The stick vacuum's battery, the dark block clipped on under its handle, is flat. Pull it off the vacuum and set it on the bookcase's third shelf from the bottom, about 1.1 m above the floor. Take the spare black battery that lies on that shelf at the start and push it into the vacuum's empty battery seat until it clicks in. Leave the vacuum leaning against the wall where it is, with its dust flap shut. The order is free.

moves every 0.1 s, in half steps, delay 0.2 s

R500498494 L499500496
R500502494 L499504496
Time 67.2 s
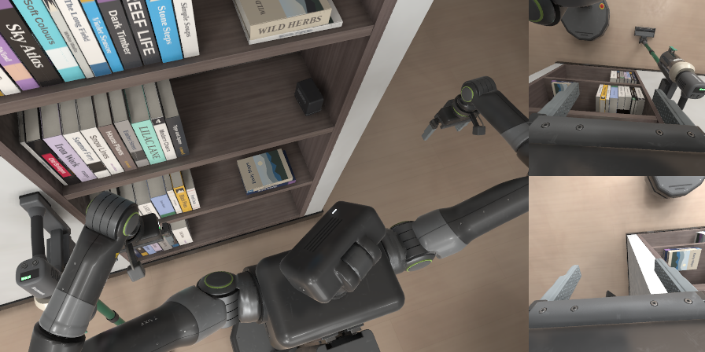C565 R651759413500600500405500469110e671692344 L443710304500600500405500469110e420682240

R500510494e499508501 L499512496e500510500
R499520496e497522500 L499522496e506518497
R500530497e497532500 L500532497e506530497
R502540496e496534501 L500542497e496544504
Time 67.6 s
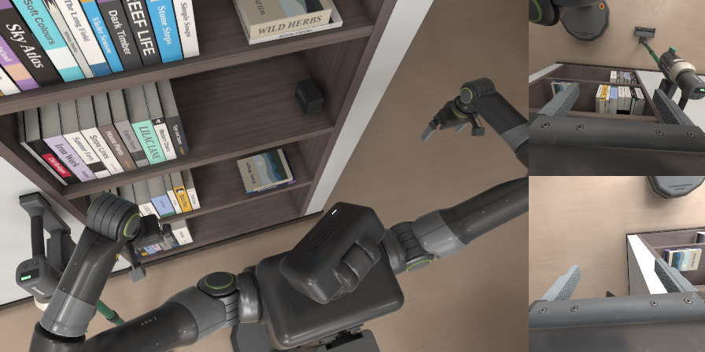C565 R651762413500600500405500469110e671695344 L443712304500600500405500469110e419685240

R502550496e496534504 L499552496e478562514
R499548496e497536503 L499550496e481560512
R497540497e499536501 L497544497e496544504
R499536496e499536501 L499540496e500540500
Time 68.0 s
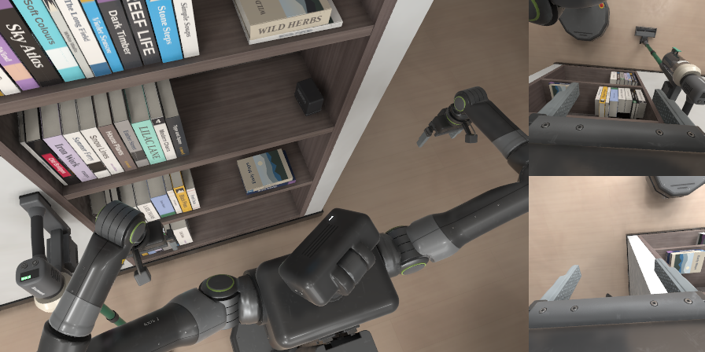C565 R651773413500600500405500469110e671703344 L443723304500600500405500469110e416697242

R502534493e500538500 L500536494e506534497
R503536494e499536501 L500536494e503536497
R502536496e497534500 L499536496e504534499
R499538496e497536500 L497540497e501538499
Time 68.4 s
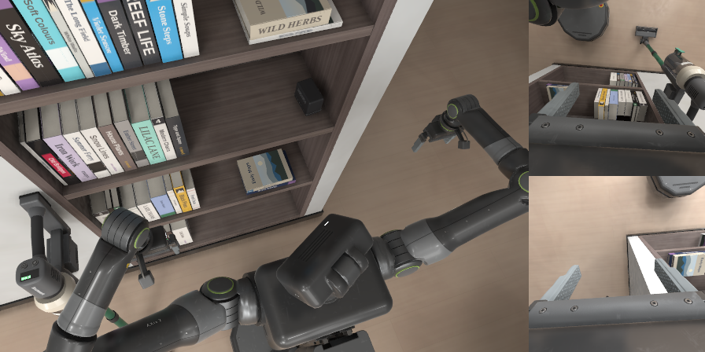C565 R651781413500600500405500469110e671712344 L443731304500600500405500469110e416705242

R499538496e499538501 L499542496e501540499
R500542497e499538501 L500544497e497544503
R500538497e499538501 L500538497e501536499
R500536494e499536501 L499538496e500538500
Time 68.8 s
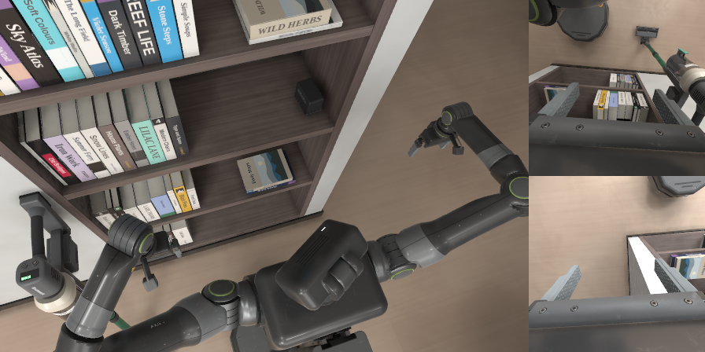C565 R651791413500600500405500469110e671721344 L443741304500600500405500469110e416715242

R500536494e499536501 L499540496e500540500
R500538494e499538501 L499542496e501538499
R500536497e499538501 L499538496e506534497
R500534497e500538500 L500536497e510530493
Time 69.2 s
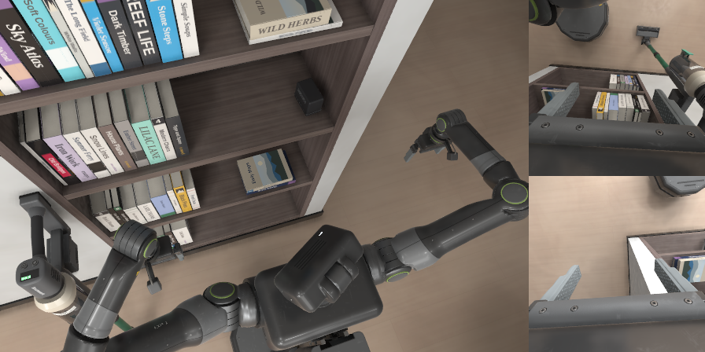C565 R651799413500600500405500469110e671730344 L443750304500600500405500469110e416723242

R502526496e501540499 L500528497e523516487
R502516496e501528499 L499518496e520508490
R502506496
hold
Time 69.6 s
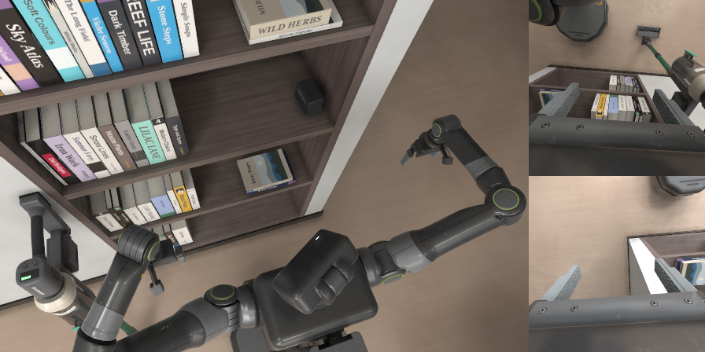C565 R651805413500600500405500469110e671739343 L443756304500600500405500469110e420728240

hold
hold
L500500497
L501500499500500497500
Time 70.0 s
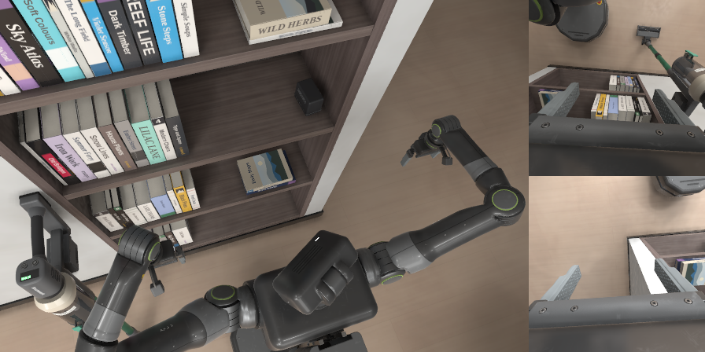C565 R651806413500600500405500469110e671738344 L443756304500600500405500469110e420728240

L504506507499500487500
R499498496 L506512516497500476500
L506516524495500464500
L507516532492500456500
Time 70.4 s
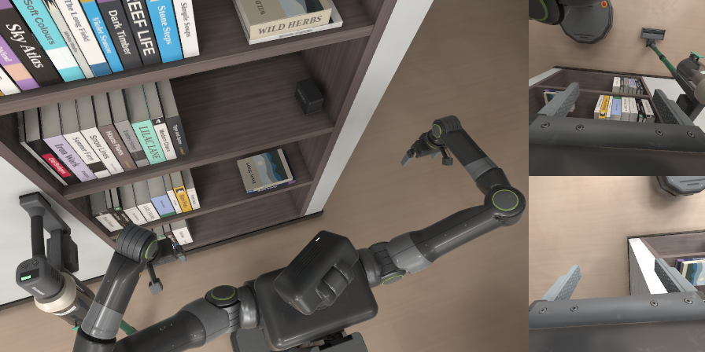C565 R651806413500600500405500469110e671738344 L444757306510600499405509469110e416731243

L510516534493498450500
L512516535493498447500e461548538
L510514534494496446500e464556535
L507512532493494447500e460576539
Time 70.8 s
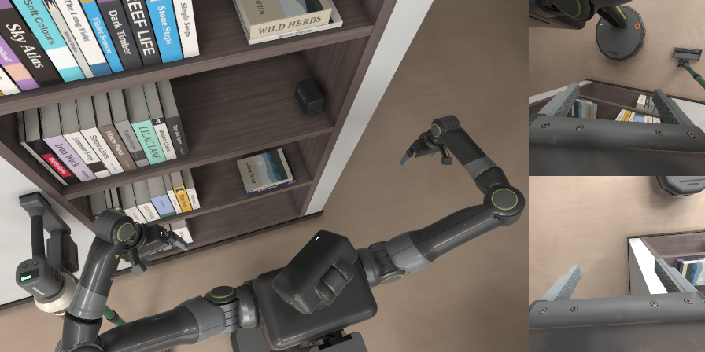C565 R651806413500600500405500469110e671738344 L446761314545589492415541467110e408740252

L504510529493494447500e466582536
L499510528493494447500e473578530
L496508525491494446500
L496506522490494447500
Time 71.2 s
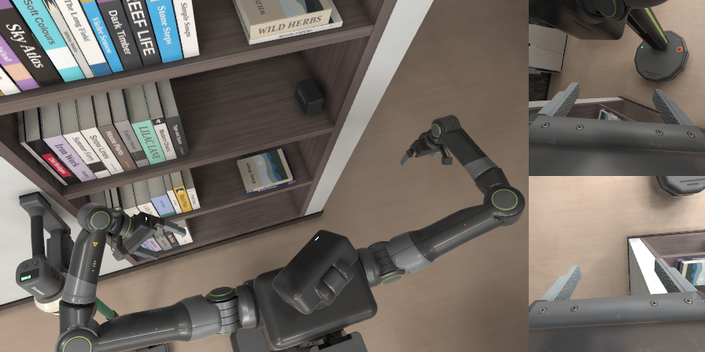C565 R651806413500600500405500469110e671738344 L447763322578562490439569460110e401756260

L492508521490494447500
L488508519490494447500
L484508518488494448500
L478508514488496448500
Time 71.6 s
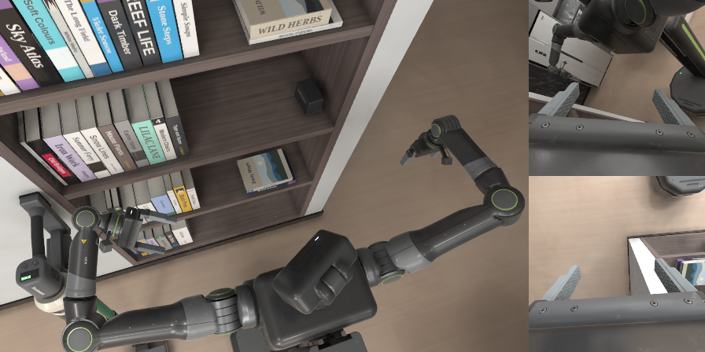C565 R651806413500600500405500469110e671738344 L445765328596525490474583451110e398774264

L475508511490498447500
L473508509490500447500
L468510507490502447500
L466514507490502447500
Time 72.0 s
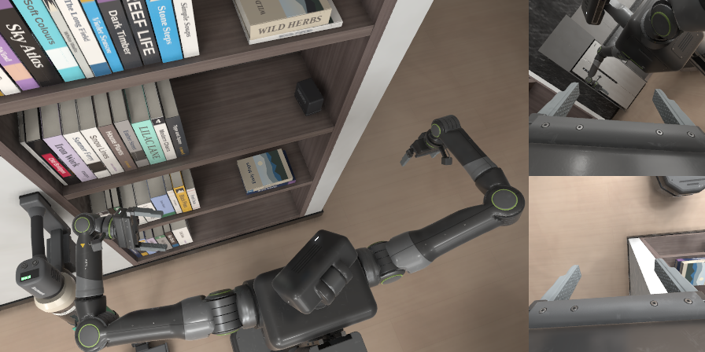C565 R651806413500600500405500469110e671738344 L440767331598484491508582443110e400793266

L463516504490504447500
L459518499493508447500
L456522496496510447500
L453524496496510447500
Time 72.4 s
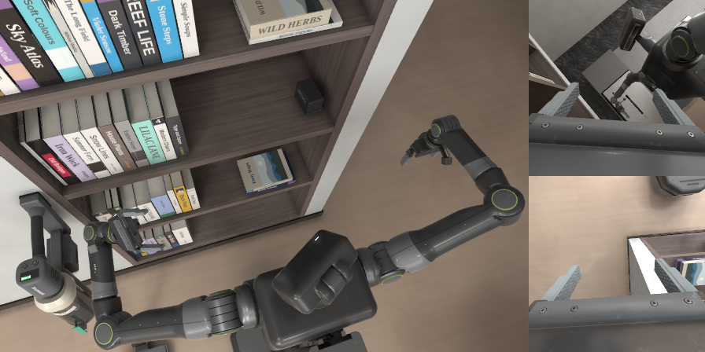C565 R651806413500600500405500469110e671738344 L430771333580441490540565435110e407812268

L451528493497512446500
L448532490500514446500
L447534492504514448500
L445538493504514448500
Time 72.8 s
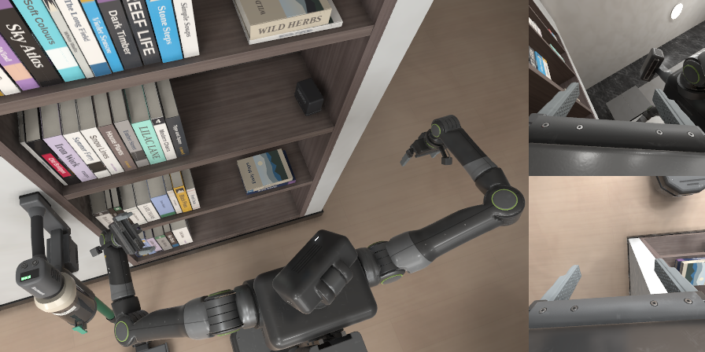C565 R651806413500600500405500469110e671738344 L418778332549414486556543429110e417828271

L445542490504516448500
L445546490507516448500
L444550491510514448500
L442554493511514447500
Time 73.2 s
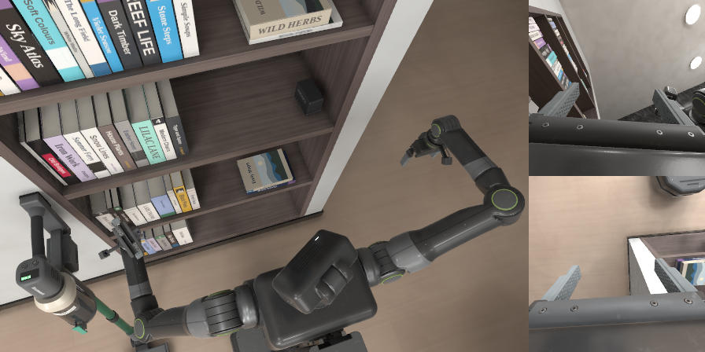C565 R651806413500600500405500469110e671738344 L408786331514403480560525424110e427839274

L442558493513514448500
L441562494513514448500
L441564497513514448500
L441568497513512448500
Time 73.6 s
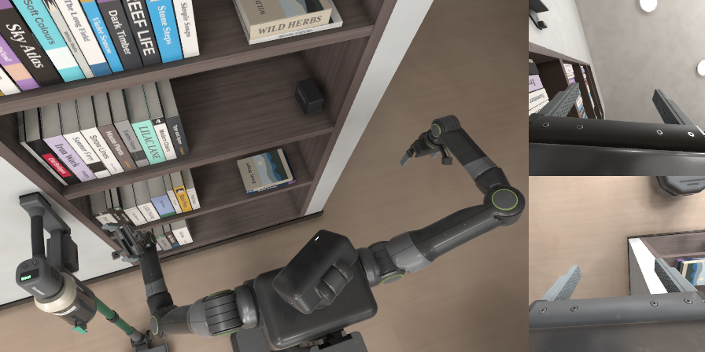C565 R651806413500600500405500469110e671738344 L394799330473408473558507419110e437846277

L441570500513512448500
L440574503515514448500
L439576504515514448500
L439580507513514448500
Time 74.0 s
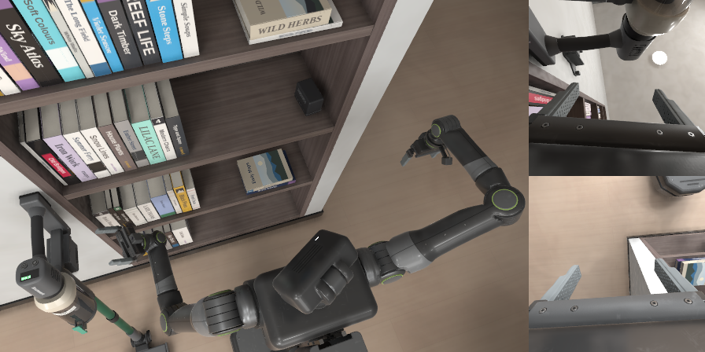C565 R651806413500600500405500469110e671738344 L381815331437428469549494413110e443850280

L440580508511514450500
L443576508511514455500
L446566506508512464500
L449550500504508472500
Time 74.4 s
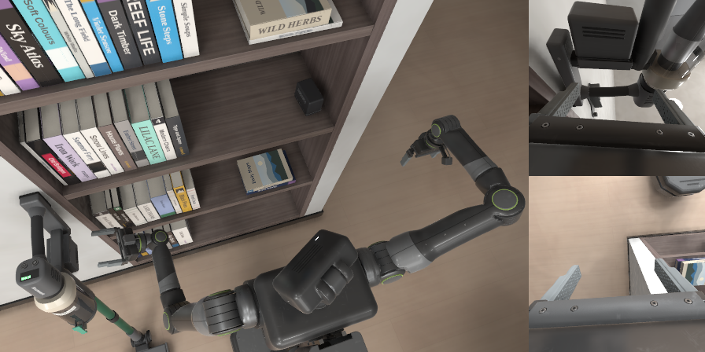C565 R651806413500600500405500469110e671738344 L368833333413459473536485408110e443850280

L456520494502504485500
L464496490
L479494492501500499500
hold
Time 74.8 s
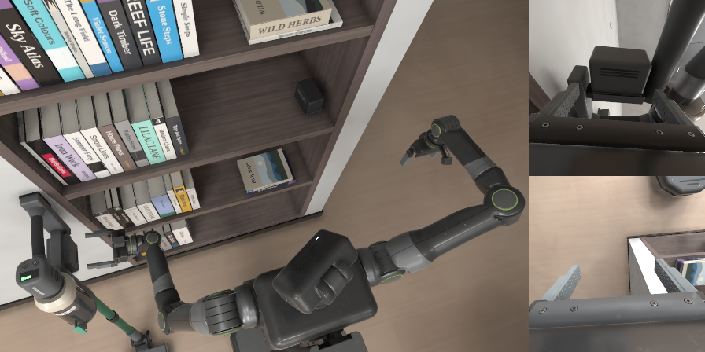C565 R651806413500600500405500469110e671738344 L359839333408471476530482406110e439847280

hold
hold
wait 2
L500498494
hold
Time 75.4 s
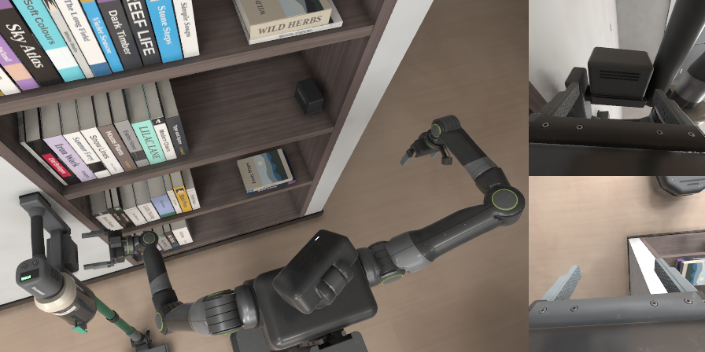C565 R651806413500600500405500469110e671738344 L358838333407471476530483406110e438847280

hold
L497500497
L489494494
L481488491
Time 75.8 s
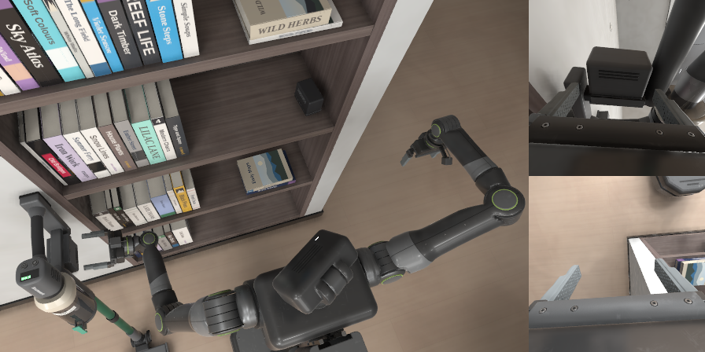C565 R651806413500600500405500469110e671738344 L358838333407471476530483406110e438847279

L478486490
L475488490499502499500
L475490490
L478492490500500500500
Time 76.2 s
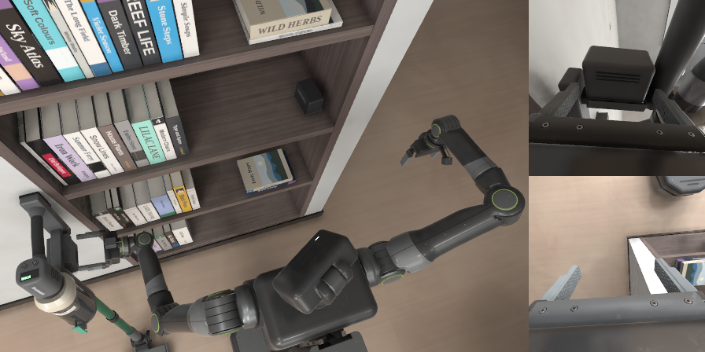C565 R651806413500600500405500469110e671738344 L353836331407471476530482406110e434845278

L488494492
hold
hold
hold
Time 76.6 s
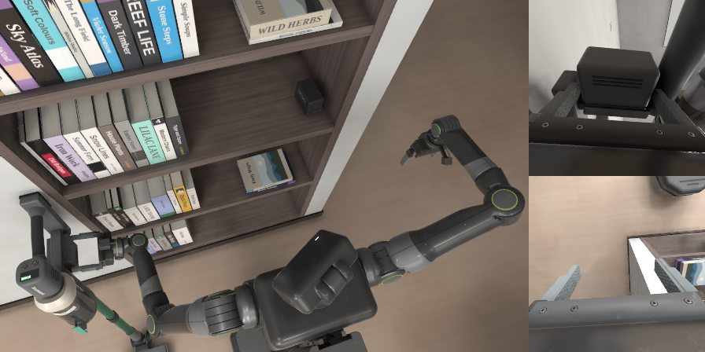C565 R651806413500600500405500469110e671738344 L350835330407471476530482406110e432843277

L500500500500500500482
hold
hold
hold
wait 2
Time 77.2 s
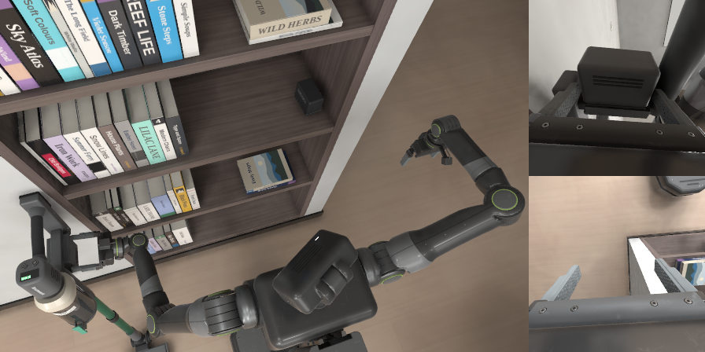C565 R651806413500600500405500469110e671738344 L350835330407471476530482406104e432843277

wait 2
L500504497
L502510496
L502516496
L502522493
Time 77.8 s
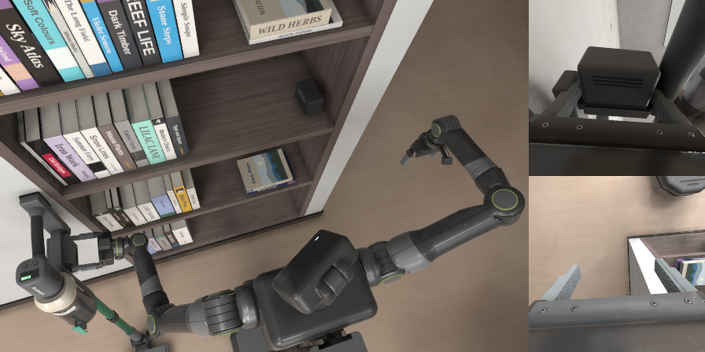C565 R651806413500600500405500469110e671738344 L350835330407471476529482406104e432843277

L502528493501498499500
L502534493
L500522497
L502510496
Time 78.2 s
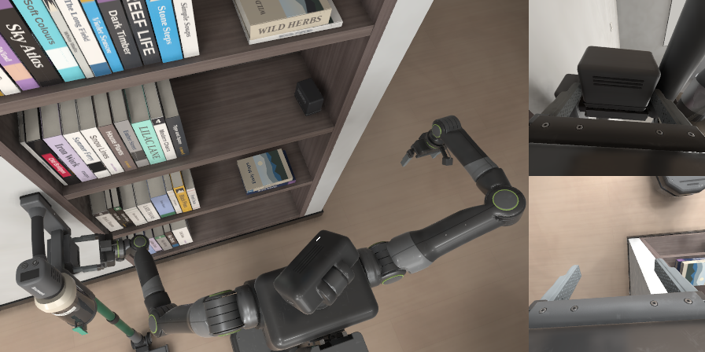C565 R651806413500600500405500469110e671738344 L350840329407471476530482406104e434845278

L503504494
hold
hold
hold
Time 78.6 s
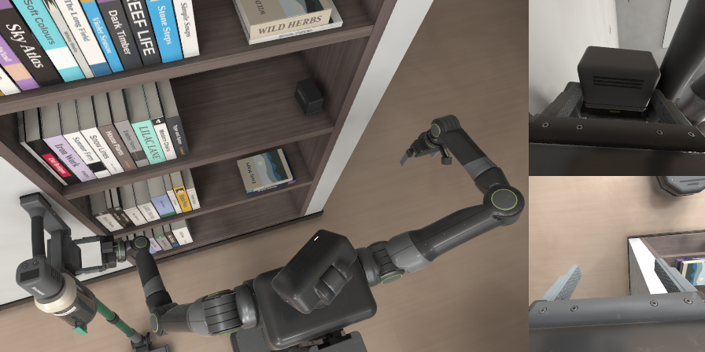C565 R651806413500600500405500469110e671738344 L350842329407471476530483406104e435845278

hold
hold
L501494499
L501492499
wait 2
